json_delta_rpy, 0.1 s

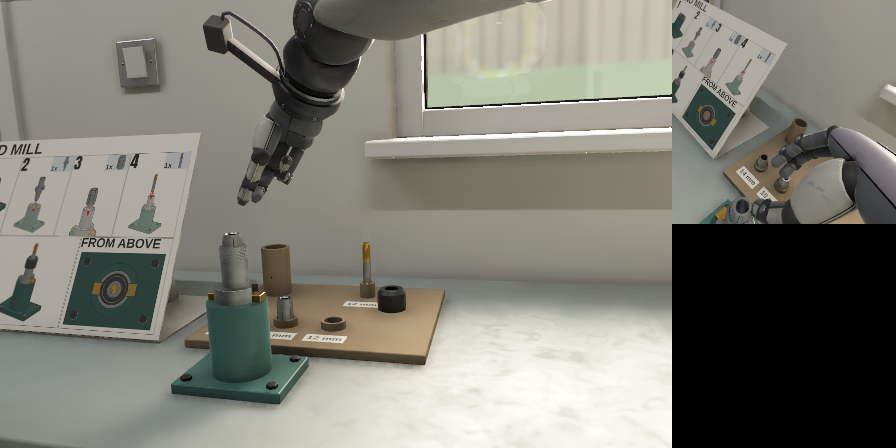R 438 -134 992, -7 48 -87, 99 14 0, 31, tips 13 17 104, 20 61 105, 6 61 105, -8 33 54. Base. Camera -113 -314 1051, 97 16 -17, 16 -99 -4

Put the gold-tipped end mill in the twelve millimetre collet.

{"arm": {"position": {"x": 14.4, "y": -6.2, "z": -1.9}, "rotation": {"roll": -1.1, "pitch": -0.1, "yaw": -3.7}}}
